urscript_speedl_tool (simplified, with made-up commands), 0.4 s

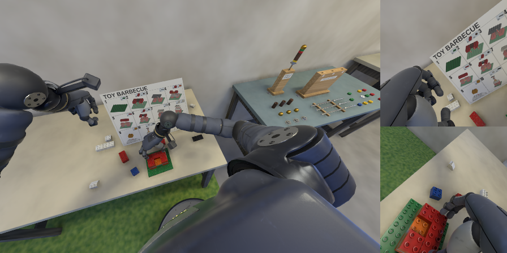R -174 584 273, 1 100 -1, -94 1 -35, 65, tips 15 7 124, 23 87 125, 6 88 125, -10 40 66, -21 39 60. L -314 324 280, 0 100 0, 37 0 -93, 12, tips 18 -28 106, 17 -66 108, 6 -44 74, -10 -40 66, -22 -39 59. Base. Head -37 53. Camera 662, 0 80 60, 100 0 0

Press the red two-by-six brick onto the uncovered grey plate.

right: speedl(in_tool([0.000, -0.005, 0.046, 0.00, 0.00, 0.00]), a=5)
right: rq_move(80)
right: set_thumb([0.000, 0.000, 0.000])
right: set_index([0.000, 0.000, 0.000])
right: set_middle([0.000, 0.000, 0.000])
right: set_ring([0.000, 0.000, 0.000])
right: set_little([0.000, 0.000, 0.000])
left: speedl(in_tool([0.000, 0.000, 0.000, 0.00, 0.00, 0.00]), a=5)
left: rq_move(223)
left: set_thumb([0.000, 0.000, 0.000])
left: set_index([0.000, 0.000, 0.000])
left: set_middle([0.000, 0.000, 0.000])
left: set_ring([0.000, 0.000, 0.000])
left: set_little([0.000, 0.000, 0.000])
set_base([0.000, 0.000, 0.000])
set_head([0.00, 0.00])
